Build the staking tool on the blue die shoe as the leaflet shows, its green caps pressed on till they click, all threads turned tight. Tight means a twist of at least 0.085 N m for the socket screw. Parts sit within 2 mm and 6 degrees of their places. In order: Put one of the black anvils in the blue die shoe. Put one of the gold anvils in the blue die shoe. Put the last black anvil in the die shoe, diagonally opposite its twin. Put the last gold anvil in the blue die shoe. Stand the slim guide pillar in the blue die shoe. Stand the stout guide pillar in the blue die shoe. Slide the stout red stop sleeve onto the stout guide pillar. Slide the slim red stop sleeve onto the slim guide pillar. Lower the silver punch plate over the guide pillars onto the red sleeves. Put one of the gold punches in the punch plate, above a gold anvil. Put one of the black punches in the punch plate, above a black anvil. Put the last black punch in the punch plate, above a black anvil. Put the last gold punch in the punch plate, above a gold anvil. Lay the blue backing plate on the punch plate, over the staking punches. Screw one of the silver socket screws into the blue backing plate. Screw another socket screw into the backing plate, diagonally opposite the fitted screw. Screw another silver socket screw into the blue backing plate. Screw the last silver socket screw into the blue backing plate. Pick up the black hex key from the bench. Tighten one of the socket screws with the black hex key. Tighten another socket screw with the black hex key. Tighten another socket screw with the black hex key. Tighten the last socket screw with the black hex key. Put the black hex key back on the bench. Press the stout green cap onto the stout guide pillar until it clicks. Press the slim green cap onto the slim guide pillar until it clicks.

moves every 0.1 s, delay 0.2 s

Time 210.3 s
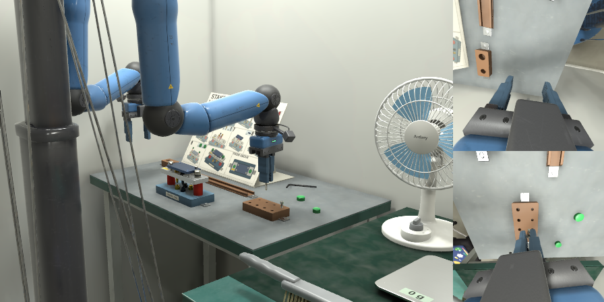C513 R526607610501600500560500580009e461553562 L422598704500600500423500436063e387552634

R457486518500464501500
R458486518500464501500
R458487517500464501500
R457487518500464501500
R457486518501464501500
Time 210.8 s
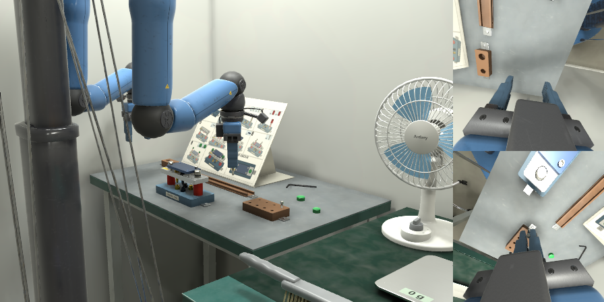C513 R502599620501600500495500600009e457553555 L422598704500600500423500436063e387552634

R457486518501464501500
R458488518500465501500
R463495516500469501500
R471504513500476501500
R484514507500486501500
